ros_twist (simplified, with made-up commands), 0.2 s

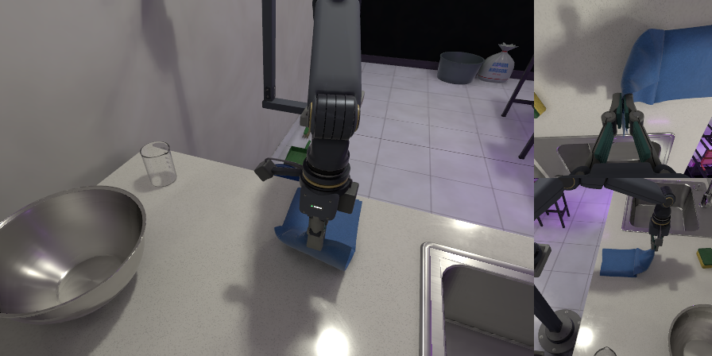R 632 89 1013, -1 0 -100, -100 0 1, 2. Camera 964 140 1413, -72 -30 -63, -38 93 -1

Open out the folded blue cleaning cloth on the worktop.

twist: {linear: {x: 0.159, y: 0.000, z: -0.150}, angular: {x: 0.00, y: 0.00, z: 0.00}}
gripper: {position: 0.000}
